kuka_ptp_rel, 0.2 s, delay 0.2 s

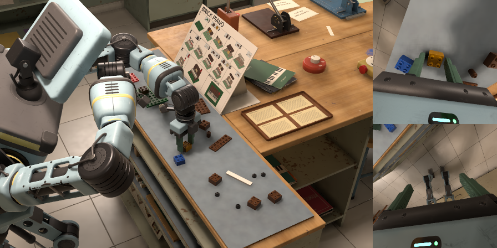R joints 145 22 -82 113 118 -96 94, 363 -45 1071, 0 0 -100, 0 -100 0, 110. L joints 121 32 -100 86 91 -80 8, 572 176 829, 0 0 -100, 72 70 0, 46. Torso joints 361. Base. Camera 477 -1140 1993, 6 77 -63, 100 -8 0

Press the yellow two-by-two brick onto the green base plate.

L: PTP_REL {A1 -0.05, A2 0.05, A3 0.07, A4 -0.01, A5 0.05, A6 0.07, A7 -0.06}
L: GRIP(7.6)
